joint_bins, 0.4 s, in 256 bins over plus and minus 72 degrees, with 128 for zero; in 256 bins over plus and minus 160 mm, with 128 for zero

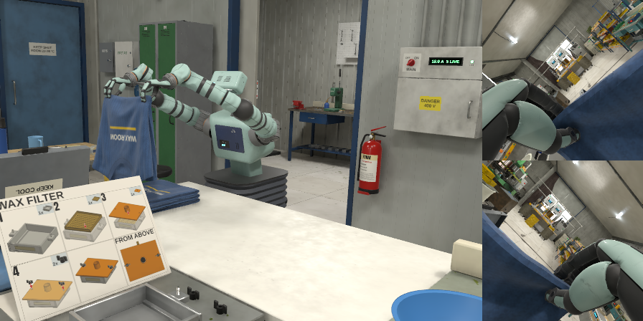R joints 121 43 -66 59 75 -75 69, 743 -103 1256, 53 1 -85, 85 1 53, 4, tips 14 32 104, 19 48 105, 3 49 105. L joints 117 45 -60 61 74 -79 68, 740 132 1256, 52 0 -85, -85 -1 -52, 4, tips 14 -32 104, 17 -48 105, 4 -48 105. Torso joints 175. Base. Camera 1838 1620 1386, -73 -66 -19, -67 74 3

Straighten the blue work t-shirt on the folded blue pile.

125 130 122 134 105 144 138 0 128 128 128 128 128 128 128 128 128 123 130 126 134 105 144 134 0 128 128 128 128 128 128 128 129 128 128 128 128 128
